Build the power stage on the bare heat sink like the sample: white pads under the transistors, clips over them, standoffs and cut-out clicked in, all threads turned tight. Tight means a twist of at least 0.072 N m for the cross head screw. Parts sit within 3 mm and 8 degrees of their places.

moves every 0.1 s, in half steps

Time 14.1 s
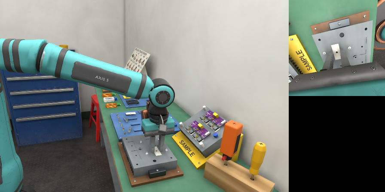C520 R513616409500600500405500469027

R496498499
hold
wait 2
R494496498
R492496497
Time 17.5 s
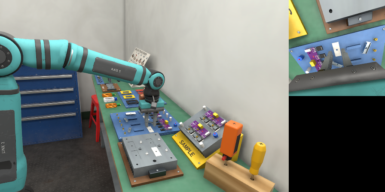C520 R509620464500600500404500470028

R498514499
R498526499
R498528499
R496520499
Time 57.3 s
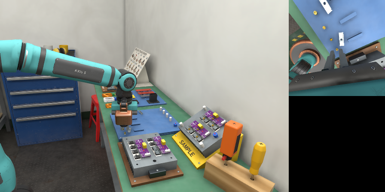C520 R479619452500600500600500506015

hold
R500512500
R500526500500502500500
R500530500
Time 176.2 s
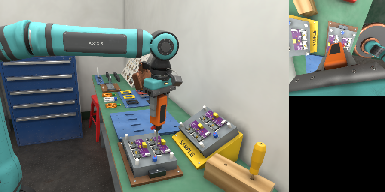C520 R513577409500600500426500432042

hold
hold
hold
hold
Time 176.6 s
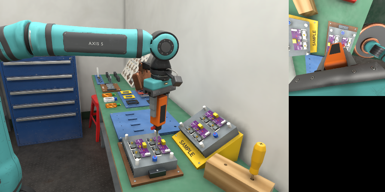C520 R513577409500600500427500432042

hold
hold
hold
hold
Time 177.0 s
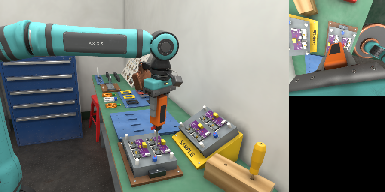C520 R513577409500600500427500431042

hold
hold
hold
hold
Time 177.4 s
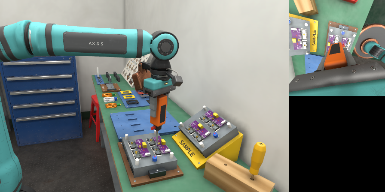C520 R513577409500600500427500431042

hold
R499490499
R500474503
R508464524
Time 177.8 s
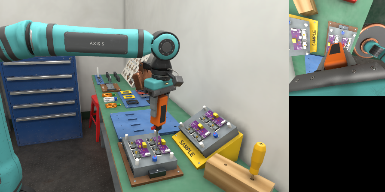C520 R513577409499600500427499431042

R514458546
R516468556
R513490548
R508520524
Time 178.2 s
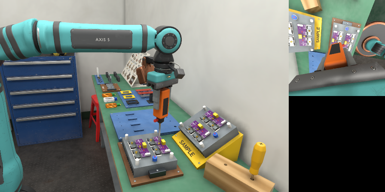C520 R516574417500600500426500432042

R502522510
R499516501
R496512499
R499514499
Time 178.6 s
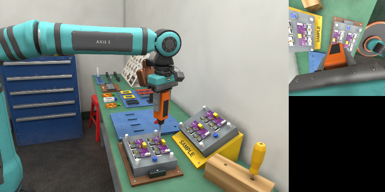C520 R516576418501600501426501432042

hold
hold
R499514499
hold
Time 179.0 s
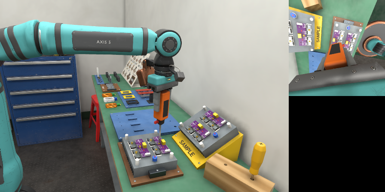C520 R516576418500600501426501432042

hold
hold
R499514499
hold
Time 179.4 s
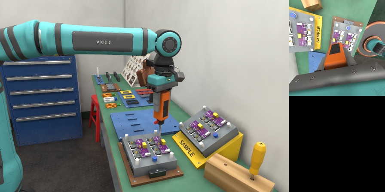C520 R516576418500600500426501432042

hold
hold
R499514499
hold
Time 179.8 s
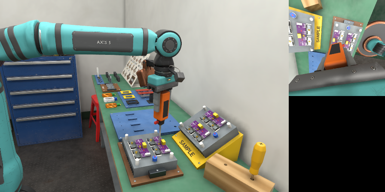C520 R516576418500600500426500432042

hold
hold
R497514497
hold
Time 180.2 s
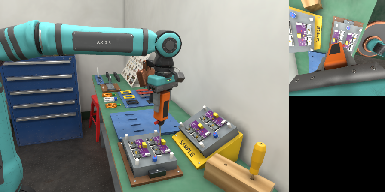C520 R516577418500600500426501432042

hold
hold
hold
R499512499
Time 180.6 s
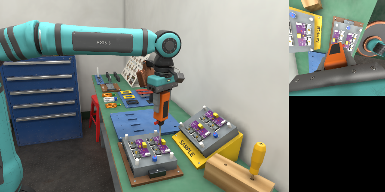C520 R516577418500600501426501432042

hold
hold
hold
hold
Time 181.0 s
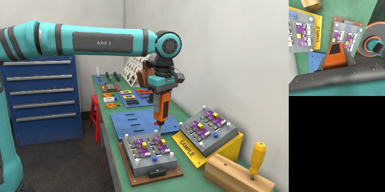C520 R516577418500600500427501432042

hold
hold
hold
hold
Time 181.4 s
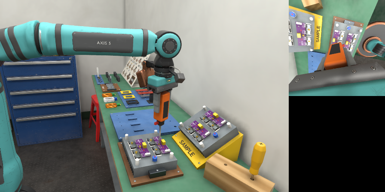C520 R516577418500600500427500431042

hold
hold
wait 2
R497490497
R494474500
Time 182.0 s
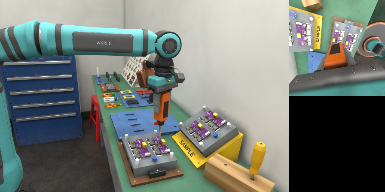C520 R516577418500600500427500431042

R475462512
R453456527
R443464531
R447482530
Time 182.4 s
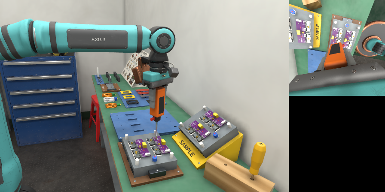C520 R511573421501600500427501432042

R479520514
R490524507
R496516502
R497514500
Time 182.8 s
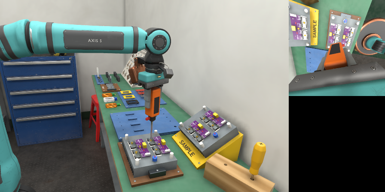C520 R508575423500600500426500432042

R497516500
hold
R500516500
hold
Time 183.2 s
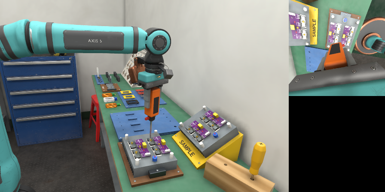C520 R508575423500600502426501432042

hold
R498516496
hold
hold
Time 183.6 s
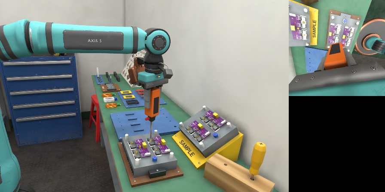C520 R508575423499600500426500432042

R501516499
hold
R497516497
hold
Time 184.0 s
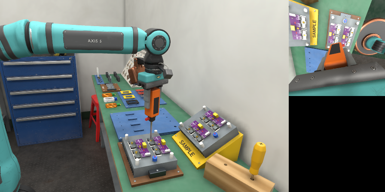C520 R508576423499600500426500432042

R501516499
hold
hold
R500516500
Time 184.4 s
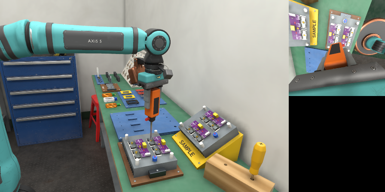C520 R508576423499600500426499432042

hold
R498516496
hold
hold
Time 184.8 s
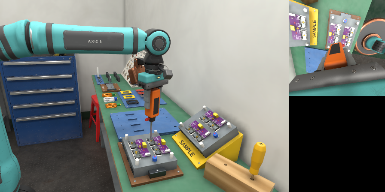C520 R508576423499600500426500432042

hold
hold
hold
hold
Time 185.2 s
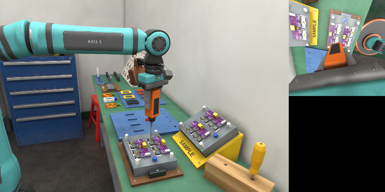C520 R508577423500600501426501432042

hold
hold
hold
hold
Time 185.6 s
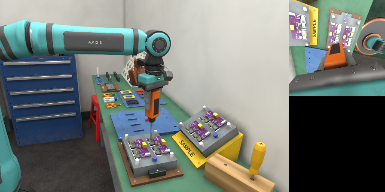C520 R508577423500600501427501432042

hold
hold
hold
hold
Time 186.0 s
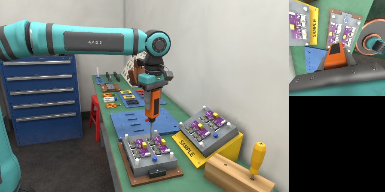C520 R508577423500600501427501431042

R499490499
R493472496
R470462488
R440456479
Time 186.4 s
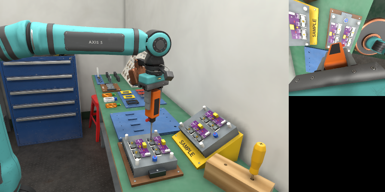C520 R508577423500600501427500431042

R409454469
R391462464
R423502475
R445518482
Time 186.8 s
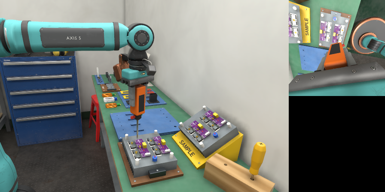C520 R493572418500600500426501432042

R471524490
R486520495
R494516497
R497514500
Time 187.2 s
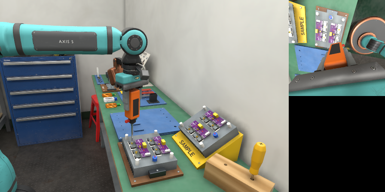C520 R490575417501600500426501432042

R499516499
hold
hold
hold
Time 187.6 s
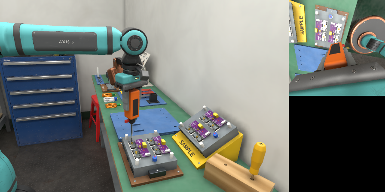C520 R489576417500600502426501432042

hold
R500516497
hold
hold
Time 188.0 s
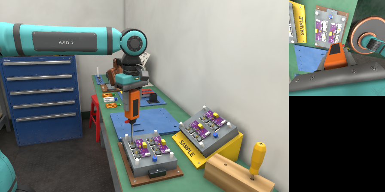C520 R490576417500600501426501432042

hold
R500514497
hold
hold
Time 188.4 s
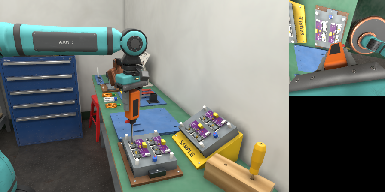C520 R490576417500600501426501432042

hold
R500514497
hold
hold
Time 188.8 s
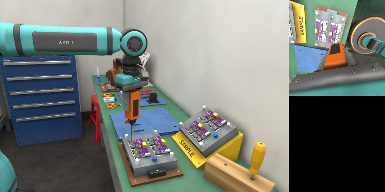C520 R490576417500600501426501432042

hold
R500514497
hold
hold
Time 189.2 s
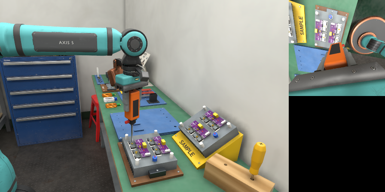C520 R490576417500600501426501432042

hold
hold
hold
hold
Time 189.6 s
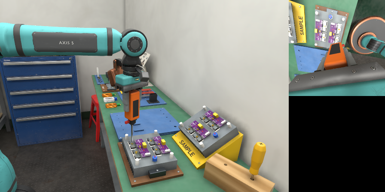C520 R490577417500600501426501432042

hold
hold
hold
hold
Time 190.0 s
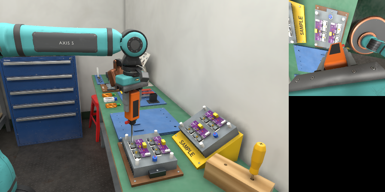C520 R490577417500600501426501432042

hold
hold
hold
hold
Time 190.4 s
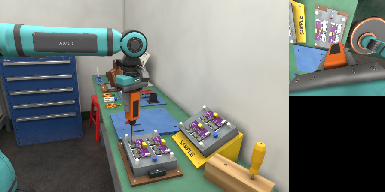C520 R490577417500600501427501431042

R500490497
R503472494
R521462481
R539458468
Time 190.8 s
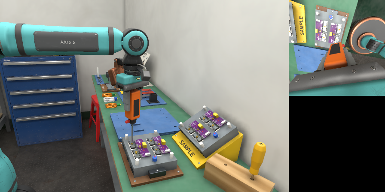C520 R491575416500600500427500432042

R545486466
R537512474
R519522485
R507522493
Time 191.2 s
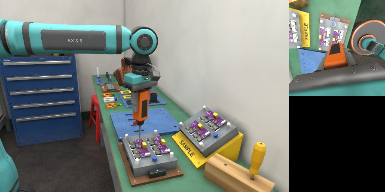C520 R498575412500600500426500432042

R499516499
R499512499
R499512499
hold
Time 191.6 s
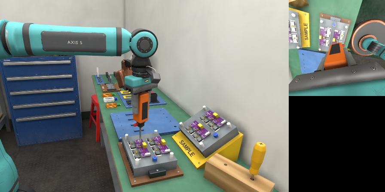C520 R498576412500600501426501432042

hold
hold
R499514499
hold
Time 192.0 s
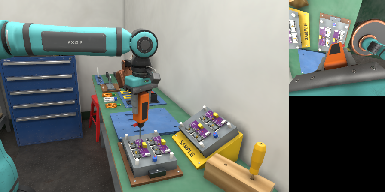C520 R498576412500600501426501432042

hold
hold
hold
hold
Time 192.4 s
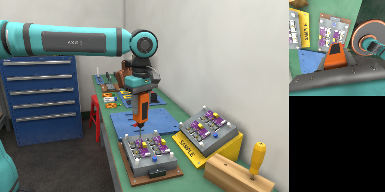C520 R498576412500600501426501432042

hold
hold
R500512497
hold
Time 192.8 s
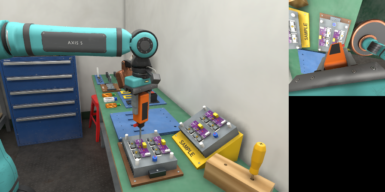C520 R498576412500600501426501432042

R500512497
hold
R499512499
hold
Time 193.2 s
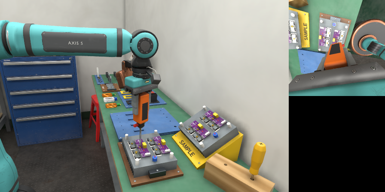C520 R498577412500600501426500432042

R499512499
hold
hold
hold
